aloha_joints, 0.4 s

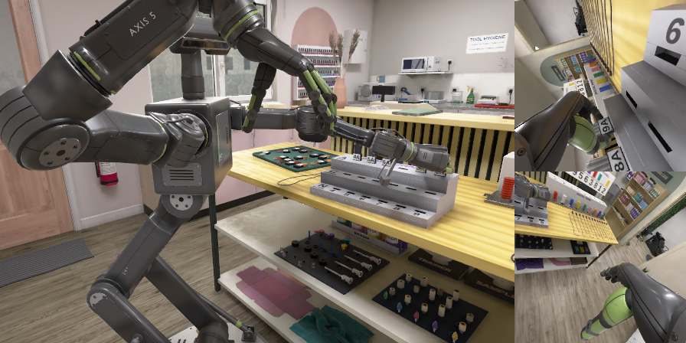R joints 54 109 -7 114 111 -92 20, 290 -424 351, 0 0 -100, 100 0 0, 96, tips 15 -12 123, 21 106 124, 4 106 125, -13 107 122, -28 104 102. L joints 88 8 -99 56 20 -56 14, 757 95 134, 60 68 -42, -75 66 -1, 16, tips 15 -24 125, 15 -66 125, 7 -44 66, -10 -42 59, -21 -41 53. Torso joints 391. Base. Camera 297 -912 421, -10 95 -28, 99 10 -2
[1.534, 0.132, -1.733, 0.981, 0.356, -0.984, 0.252, 0.17, 0.015, -0.024, 0.125, 0.015, -0.066, 0.125, 0.007, -0.044, 0.066, -0.010, -0.042, 0.059, -0.021, -0.041, 0.053, 0.945, 1.904, -0.128, 1.986, 1.937, -1.607, 0.351, 1.00, 0.015, -0.012, 0.123, 0.021, 0.106, 0.124, 0.004, 0.106, 0.125, -0.013, 0.107, 0.122, -0.028, 0.104, 0.102, 0.391, 0.000, 0.000, 0.000]

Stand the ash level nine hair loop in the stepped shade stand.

[1.535, 0.132, -1.733, 0.981, 0.356, -0.984, 0.252, 0.24, 0.015, -0.020, 0.125, 0.015, -0.070, 0.125, 0.007, -0.044, 0.066, -0.010, -0.042, 0.059, -0.021, -0.041, 0.053, 0.945, 1.904, -0.128, 1.986, 1.937, -1.607, 0.351, 1.00, 0.015, -0.012, 0.123, 0.021, 0.106, 0.124, 0.004, 0.106, 0.125, -0.013, 0.107, 0.122, -0.028, 0.104, 0.102, 0.391, 0.000, 0.000, 0.000]
